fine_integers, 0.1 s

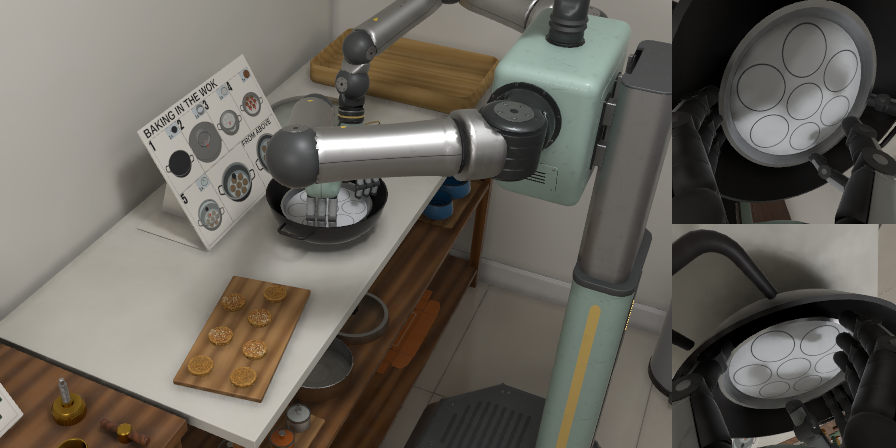R 489 -37 72, -11 27 -96, -90 38 21, 104, tips 0 -62 145, 23 60 146, 0 60 146, -23 60 146. L 488 85 85, 13 -34 -93, 34 -87 36, 119, tips 0 69 145, 23 -68 146, 0 -67 147, -23 -68 147. Base. Camera -202 1440 1150, 35 -72 -59, -89 -45 1
48910,-3657,7150,-16625,25640,4456,10421,0,-6186,14483,2303,6005,14641,0,6005,14642,-2303,6006,14642,48797,8496,8463,27253,5213,988,11876,0,6915,14521,2303,-6770,14642,0,-6732,14689,-2303,-6769,14701,0,0,0

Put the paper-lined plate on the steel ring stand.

48887,-3524,6895,-16719,25532,4483,9975,0,-5725,14508,2303,5933,14678,0,5933,14678,-2303,5933,14678,48889,8309,8290,27187,5213,1033,10383,0,7021,14521,2303,-6725,14624,0,-5723,14893,-2303,-6757,14709,8,-8,-3
